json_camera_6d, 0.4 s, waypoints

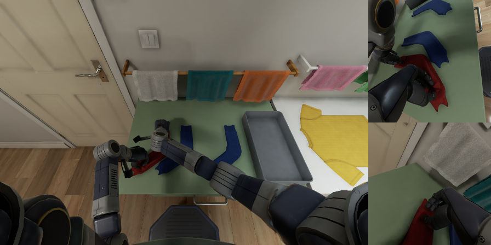R -132 50 853, -2 37 93, -8 -93 36, 18, tips 15 30 124, 21 62 125, 4 62 125, -13 63 122, -28 64 109. L -215 210 742, -18 67 72, -77 36 -53, 16, tips 15 -32 125, 21 -62 125, 4 -62 125, -12 -63 122, -27 -65 110. Base. Head 0 55. Camera 1559, 0 -57 -82
{"right": {"position": [-0.132, 0.050, 0.853], "rotation": [-0.996, 0.070, -0.052, -0.084, -0.928, 0.364], "gripper": 0.018, "thumb": [0.015, 0.030, 0.124], "index": [0.021, 0.062, 0.125], "middle": [0.004, 0.062, 0.125], "ring": [-0.013, 0.063, 0.122], "little": [-0.028, 0.064, 0.109]}, "left": {"position": [-0.215, 0.210, 0.742], "rotation": [0.617, 0.646, -0.449, -0.766, 0.362, -0.532], "gripper": 0.016, "thumb": [0.015, -0.032, 0.125], "index": [0.021, -0.062, 0.125], "middle": [0.004, -0.062, 0.125], "ring": [-0.012, -0.063, 0.122], "little": [-0.027, -0.065, 0.110]}, "base": [0.000, 0.000, 0.000], "head": [0.000, 0.961]}

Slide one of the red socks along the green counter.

{"right": {"position": [-0.131, 0.043, 0.855], "rotation": [-0.996, 0.074, -0.048, -0.087, -0.904, 0.419], "gripper": 0.029, "thumb": [0.015, 0.024, 0.124], "index": [0.021, 0.069, 0.125], "middle": [0.004, 0.069, 0.125], "ring": [-0.013, 0.069, 0.122], "little": [-0.028, 0.072, 0.109]}, "left": {"position": [-0.219, 0.210, 0.738], "rotation": [0.617, 0.644, -0.453, -0.776, 0.400, -0.488], "gripper": 0.028, "thumb": [0.015, -0.026, 0.124], "index": [0.021, -0.068, 0.125], "middle": [0.004, -0.068, 0.125], "ring": [-0.012, -0.068, 0.122], "little": [-0.027, -0.071, 0.110]}, "base": [0.000, 0.000, 0.000], "head": [0.000, 0.961]}
